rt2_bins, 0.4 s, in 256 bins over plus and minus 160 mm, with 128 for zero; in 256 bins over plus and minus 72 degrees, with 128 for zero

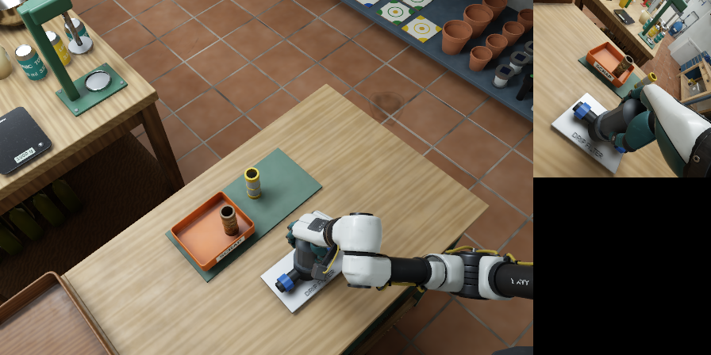R 448 -383 988, 1 1 -100, 79 -62 0, 46, tips 16 17 124, 21 78 125, 4 79 125, -13 71 122, -28 74 110. Base. Camera 472 69 2012, 6 -53 -84, -100 -3 -5

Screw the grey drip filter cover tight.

0 129 128 127 128 128 68 172 127 121 131 129 132 129 129 132 129 128 128 128 128 128 128 128 128 128
